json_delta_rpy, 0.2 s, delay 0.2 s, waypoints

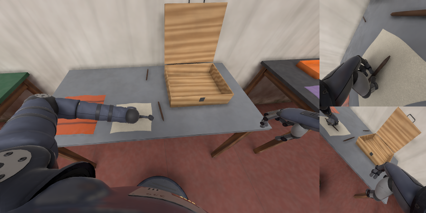R 410 -330 1055, 0 0 -100, 82 57 0, 39, tips 15 20 124, 24 74 125, 6 74 125, -10 40 66, -22 39 60. L 457 300 803, -10 29 -95, -94 -33 0, 2, tips 18 -33 107, 19 -57 107, 7 -44 67, -10 -42 59, -21 -40 53. Base. Head 15 52. Camera 123 19 1439, 60 16 -79, 26 -97 0

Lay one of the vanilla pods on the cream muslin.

{"right": {"position": {"x": 0.2, "y": 0.0, "z": 0.5}, "thumb": {"thumb_x": 0.1, "thumb_y": -0.3, "thumb_z": 0.0}, "index": {"index_x": 0.0, "index_y": -0.3, "index_z": 0.1}, "middle": {"middle_x": 0.0, "middle_y": 0.1, "middle_z": 0.0}, "ring": {"ring_x": -0.1, "ring_y": -0.7, "ring_z": -0.4}, "little": {"little_x": 0.5, "little_y": -0.1, "little_z": -0.8}}, "left": {"position": {"x": 0.1, "y": 0.0, "z": 0.1}, "rotation": {"roll": -0.3, "pitch": 0.2, "yaw": -0.1}, "grip": 0.08, "thumb": {"thumb_x": 0.4, "thumb_y": 5.0, "thumb_z": 0.9}, "index": {"index_x": -0.6, "index_y": -5.1, "index_z": 0.4}, "middle": {"middle_x": 0.0, "middle_y": -0.1, "middle_z": -0.2}, "ring": {"ring_x": -0.1, "ring_y": 0.0, "ring_z": 0.5}, "little": {"little_x": 0.2, "little_y": -0.1, "little_z": -0.3}}, "base": {"forward": -0.5, "left": 0.0, "turn_left": 0.0}, "head": {"pan": -0.1, "tilt": -0.1}}
